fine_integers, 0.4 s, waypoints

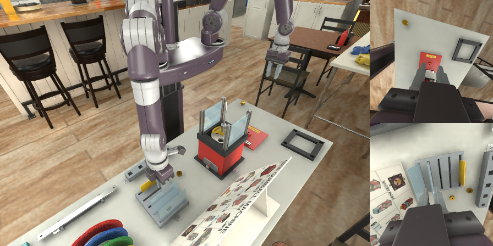R 371 -419 149, 6 0 -100, -100 1 -6, 17. L 354 312 321, 0 0 -100, 100 5 0, 30. Base. Camera 721 -618 772, -57 51 -64, 68 73 -2
37070,-41872,14892,-21804,22031,-615,1685,35378,31190,32091,21706,22708,53,2999,0,0,0

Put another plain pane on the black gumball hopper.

37267,-41871,11084,-21802,22029,-613,1685,35387,31186,32086,21702,22706,61,2999,10,-16,0
